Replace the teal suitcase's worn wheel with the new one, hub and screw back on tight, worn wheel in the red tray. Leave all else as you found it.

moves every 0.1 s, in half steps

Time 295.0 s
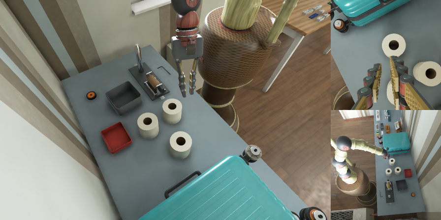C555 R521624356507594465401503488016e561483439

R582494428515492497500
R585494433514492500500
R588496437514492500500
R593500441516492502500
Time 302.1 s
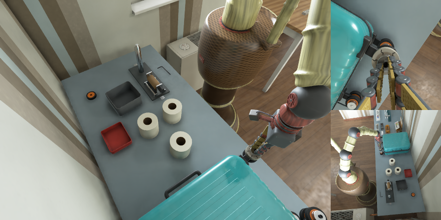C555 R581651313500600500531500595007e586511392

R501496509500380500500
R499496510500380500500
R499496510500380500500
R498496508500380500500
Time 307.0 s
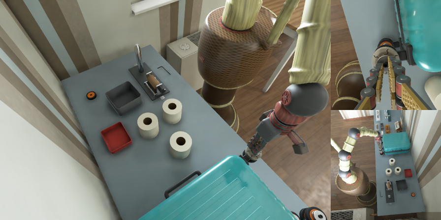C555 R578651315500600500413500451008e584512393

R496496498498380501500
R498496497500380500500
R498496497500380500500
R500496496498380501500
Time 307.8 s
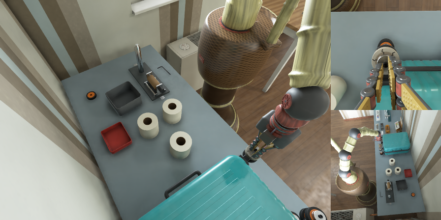C555 R578651312500600500565500424008e584513392

R506496498498380501500
R507496500500380500500
R507496503500380500500
R507496503499378498500
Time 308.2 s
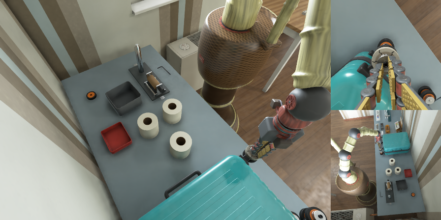C555 R579651312500600500600500503008e585513392

R506496506499378498500
R506496506500380500500
R504498507500380500500
R503498508500380500500
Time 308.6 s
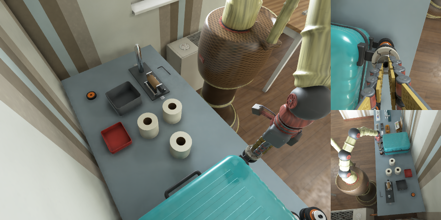C555 R581651312500600500561500579008e585513392

R501498509500380500500
R501498509500380500500
R499498510500380500500
R498498508500380500500
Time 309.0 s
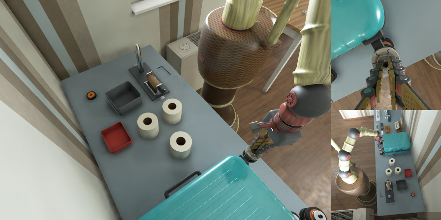C555 R581651314501600500477500597008e585513393

R495498508498378501500
R495498508498378501500
R494498506498388501510
R496498505500424500507
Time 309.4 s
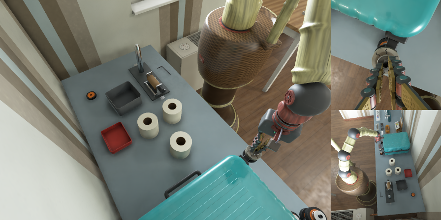C555 R580651315500600500411500545008e585512394

R498498504500464500500
R499498503498488501500
Re501500480
Re501502480
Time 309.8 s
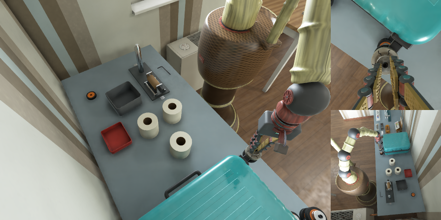C555 R579651315500600500404500529015e585512394

Re501502480
Re501504483
hold
Re500504481
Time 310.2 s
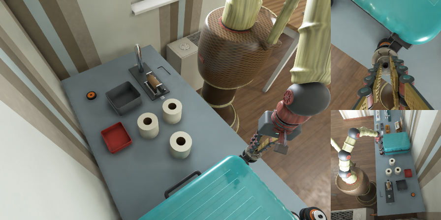C555 R580651315500600499404500530015e585511394

hold
hold
R503494501500550500500
R507492500500598500500
R506492498500620500500
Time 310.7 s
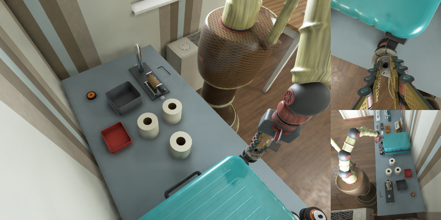C555 R580651314500600500420500561015e585511394

R506494498501622502500
R505496497500622500500
R502498496500620500500
R500496496500620500500
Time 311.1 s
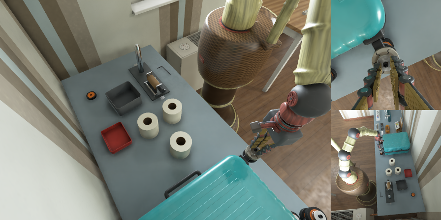C555 R581651313500600500497500600015e586512393

R500496496500622500500
R498496497500622500500
R497496499501622502500
R496496500501622502500
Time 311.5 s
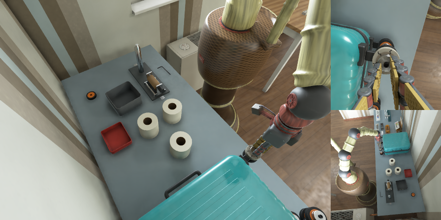C555 R580651312500600500577500564015e585513392

R496496500498620501500
R496496500498620501500
R494496502500622500500
R493496504500622500500
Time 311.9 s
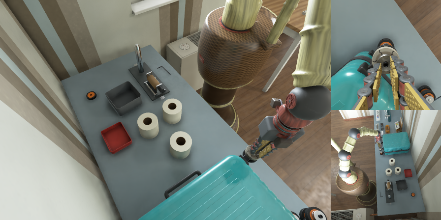C555 R579651312500600500598500481015e585513392

R494498506500622500500
R497496507500622500500
R498496508500620500500
R499496510498620501500
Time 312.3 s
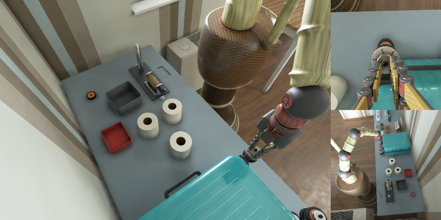C555 R578651312500600500546500411015e584513393

R499498510498622501500
R501498509500622500500
R504500509500622500500
R505500508500622500500
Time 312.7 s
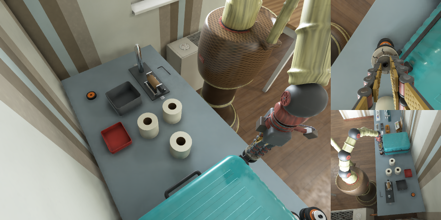C555 R577651314500600500459500409015e584512394

R505498508500620500485
R504496507500620500500
R506496506500614500500
R505496504500572500500
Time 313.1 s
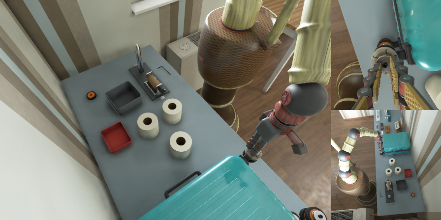C555 R578651315500600500404500472015e584512394

R502496503500526500500
R502496503
hold
hold
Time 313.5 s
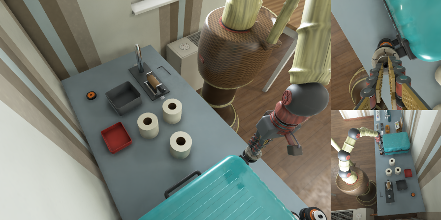C555 R579651315500600500401500484008e585512394

hold
R497494502498452501500
R496494500498402501500
R494494499500380500500
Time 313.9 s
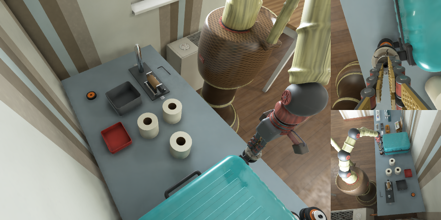C555 R578651315500600500413500451008e584512394

R494494499500380500500
R496494498498380501500
R498496497498380501500
R500496496500380500500
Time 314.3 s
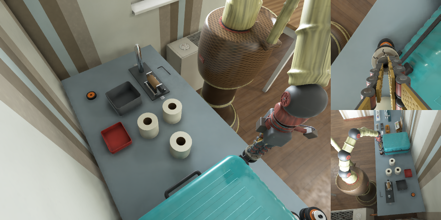C555 R578651314500600500483500402008e584513394

R500496496500380500500
R502496496498378501500
R502496496498378501500
R503496498500380500500
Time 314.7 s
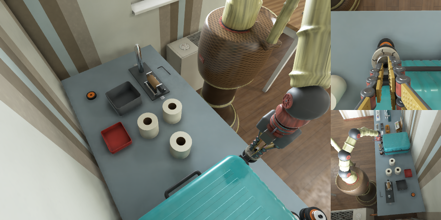C555 R578651312500600500566500425008e584514393

R504496500500380500500
R506496501500380500500
R506496501500380500500
R507496503500380500500
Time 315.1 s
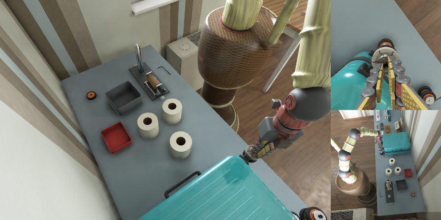C555 R579651312500600500600500503008e585514393

R505496504500378500500
R506496506500378500500
R504496507500380500500
R503496508502380499500
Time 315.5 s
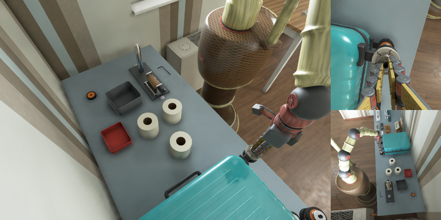C555 R580651312500600500561500579008e586514393

R501496509500380500500
R501496509500380500500
R498496508500380500500
R498496508500380500500
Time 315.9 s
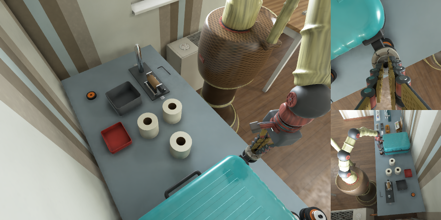C555 R581651314500600500477500597008e585513394

R495496508500380500500
R495496508498378501500
R494496506498386501510
R496496505498424501508
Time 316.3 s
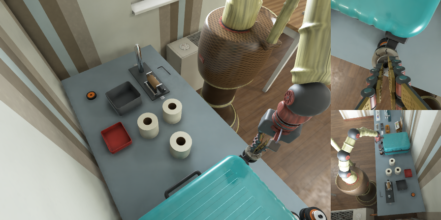C555 R580651315500600500411500545008e585513394

R498496504500464500500
R499496503500488500500
hold
hold
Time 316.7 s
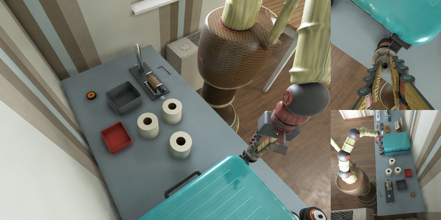C555 R579651315501600500404501529016e585513394

hold
hold
hold
R503494501501550502500
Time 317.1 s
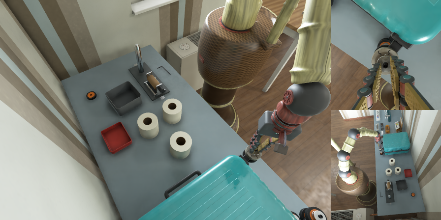C555 R580651315500600500404500530016e585513394

R504492500501600502500
R506494498498620501500
R506496498498620501500
R506496498500620500500
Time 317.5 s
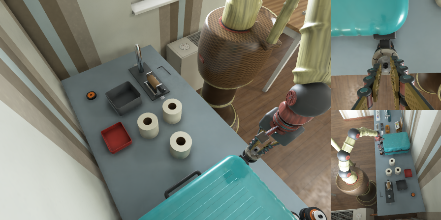C555 R580651314500600500455500589016e586513394

R503496498500622500500
R501496497500622500500
R500496496500622500500
R500496496500622500500
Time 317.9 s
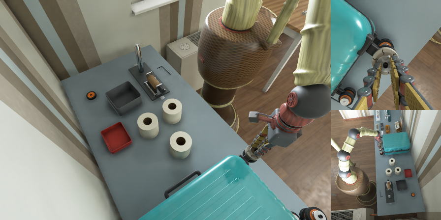C555 R580651313500600500541500591016e586513394

R498496497500620500500
R494496499500620500500
R496496500501622502500
R494496502501622502500
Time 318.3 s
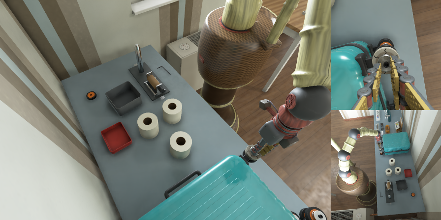C555 R579651312500600500597500525016e585514393

R495496503498622501500
R494496506498622501500
R494496506500620500500
R496496505500620500500
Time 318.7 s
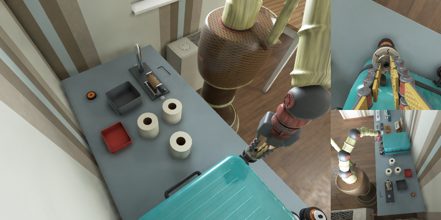C555 R578651312500600500580500440016e584514393

R497496507500622500500
R499498510500622500500
R499498510500622500500
R501498509500620500500
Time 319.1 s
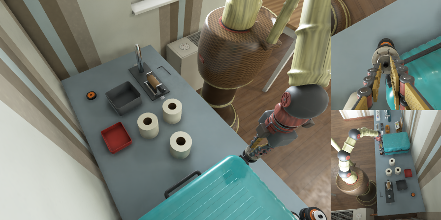C555 R577651313500600500503500400016e584514394

R503498508498620501500
R505498508501622502500
R506498510501622502484
R507496507500622500500
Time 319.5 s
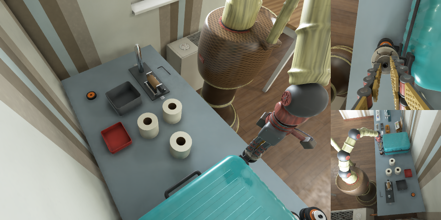C555 R578651314500600500424500435016e584513394

R506496506498612501500
R505496504500572500500
hold
R499496503500504500500
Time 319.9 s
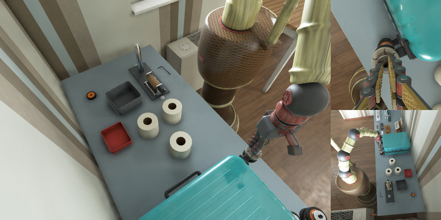C555 R579651315500600500401500484009e585513395

hold
hold
hold
R498496501498450501500
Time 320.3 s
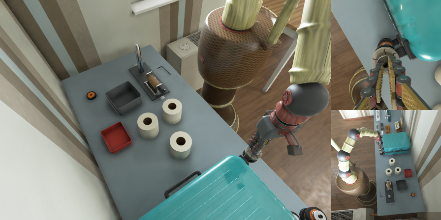C555 R579651315500600500401500484008e585513395

R496496500498402501500
R494496499500382500500
R496496498500380500500
R496496498500380500500
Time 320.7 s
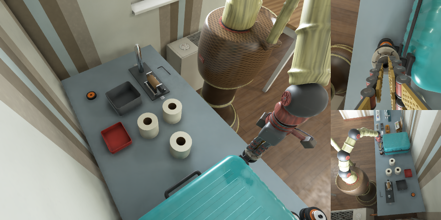C555 R578651314500600500442500418008e584513394

R498496497500380500500
R500496496499380498500
R500496496499380498500
R502496496500380500500
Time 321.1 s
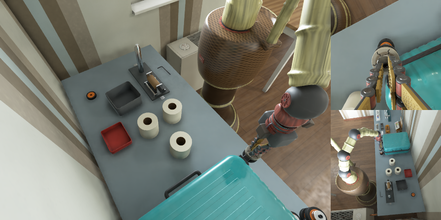C555 R578651313501600500527500404008e584514394

R503496498498380501500
R505496497497380499500
R506496498500380500500
R506496501500378500500
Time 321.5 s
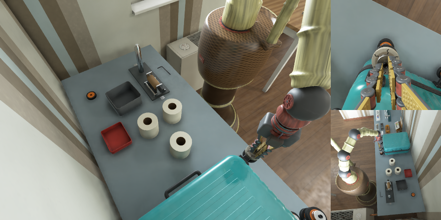C555 R579651312500600500591500460008e585515393

R506496501500378500500
R507496503500380500500
R506496506499380498500
R504496507499380498500
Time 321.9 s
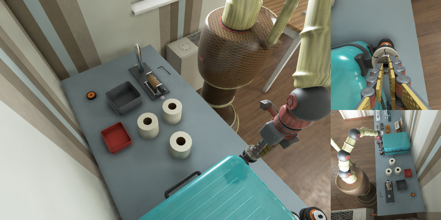C555 R580651312500600500589500546008e585515393

R504496507500380500500
R503496508500380500500
R501496509500378500500
R501496509500378500500
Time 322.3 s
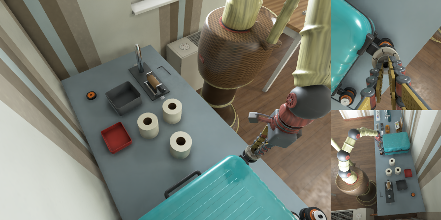C555 R581651313501600500521500598008e585514394

R498496508498380501500
R498498508498380501500
R495498508500380500500
R494498506500380500500
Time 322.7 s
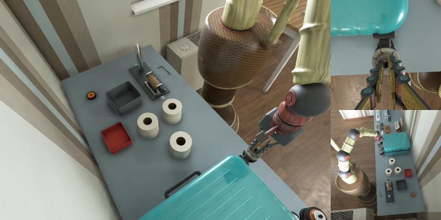C555 R580651314501600500437500578008e585514394

R494498506498386501510
R496498505498422501507
R498498504498464501500
Re501502483
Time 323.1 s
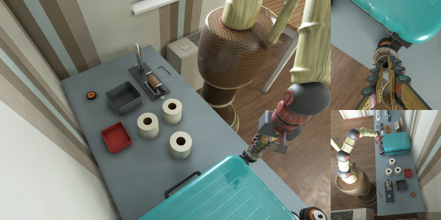C555 R580651315500600500405500530010e585513395

R499496503500498500500
hold
hold
hold
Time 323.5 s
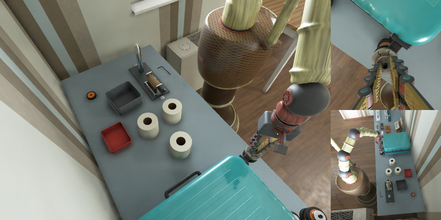C555 R579651315500600500404501529015e585513395

hold
hold
R504496502501550502500
R507492500501600502500
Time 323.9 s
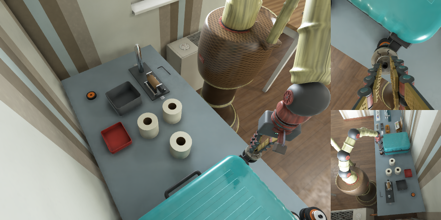C555 R580651315500600500409500542015e585513394

R508492497498620501500
R505494497498620501500
R503498498500620500500
R502496496500622500500
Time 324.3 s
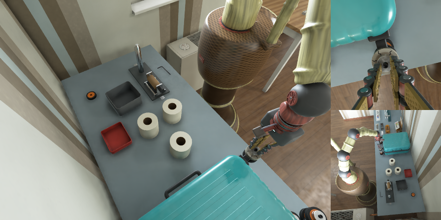C555 R581651314500600500475500597015e586513394

R502496496500622500500
R500496496500620500500
R498498497500620500500
R496498498500622500500
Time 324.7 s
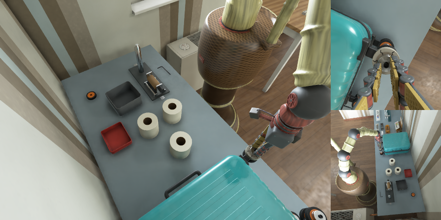C555 R580651312500600500560500580015e585514393

R497498499500622500500
R496498500501622502500
R494498502501622502500
R495498503498620501484
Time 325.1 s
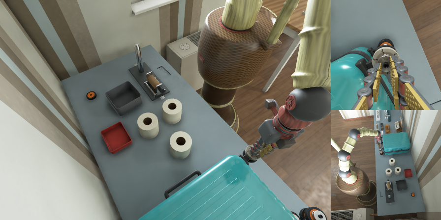C555 R579651312500600500600500503015e585515393

R496496505498620501500
R496496505500614500500
R498494504500572500500
R499496503500526500500
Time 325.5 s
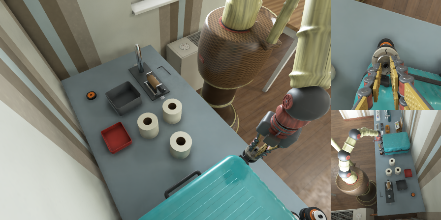C555 R578651312500600500575500434013e584514393

hold
hold
hold
hold
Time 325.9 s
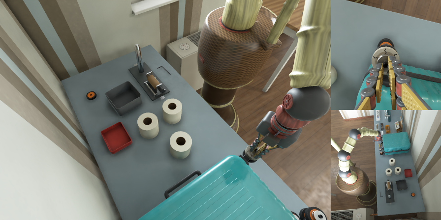C555 R578651312500600500574500433008e584514393

R503496501500450500500
R506496501500402500500
R507496500500380500500
R507496503499378498500
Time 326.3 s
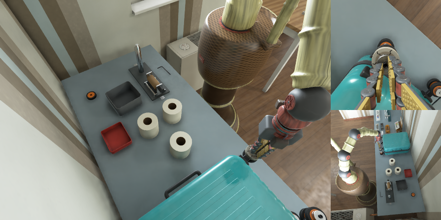C555 R579651312500600500599500484008e585515393

R508496505499378498500
R506496506500380500500
R504496507500380500500
R504496507500378500500
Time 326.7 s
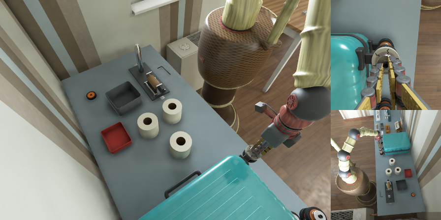C555 R580651312500600500574500567008e585514393

R503496508500378500500
R501496509500378500500
R499496510500378500500
R498496508500382500500
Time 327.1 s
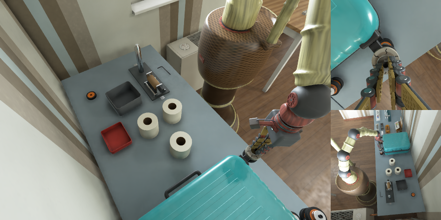C555 R581651313500600500494500600008e586514394

R498494508500396500500
R497492507500410500500
R496492505498418501500
R496492505498420501500
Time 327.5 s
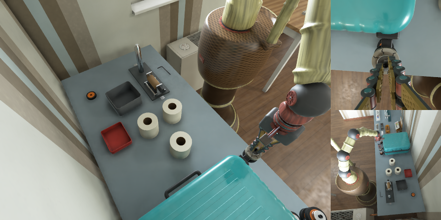C555 R580650314500600500431500572008e585513395

R499492506500420500500
R499492506500426500500
R500494504500452500500
hold
